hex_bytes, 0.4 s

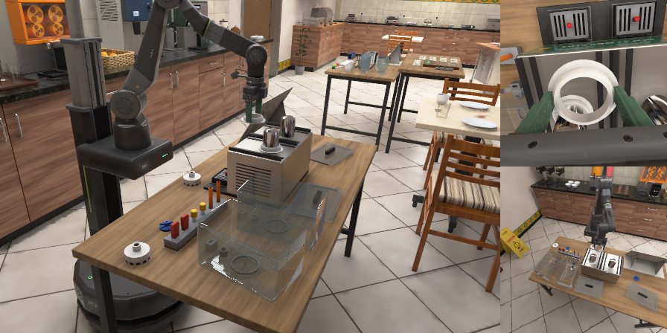R 28 419 1372, -1 100 0, 42 1 91, 75. Base. Camera 714, 2 42 91, 100 -4 0

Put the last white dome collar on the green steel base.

517CBF731800800800690800800800
